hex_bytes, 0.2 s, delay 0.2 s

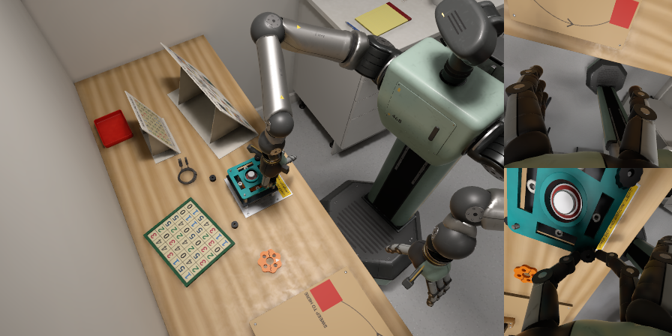R 30 1101 615, 3 100 4, 55 -5 83, 21, tips 0 -20 146, 23 101 131, 0 18 148, -23 104 128. L 368 945 255, 0 100 0, -60 0 80, 126, tips 0 76 145, 23 -74 147, 0 -74 147, -23 -74 147. Base. Camera 1222, -3 86 51, 100 4 0

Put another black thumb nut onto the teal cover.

80A7F07F67FF7B9D6AF428008008008008008008008008008008008007FF8047FF800800800000800800800800800800800800800800800800800800800
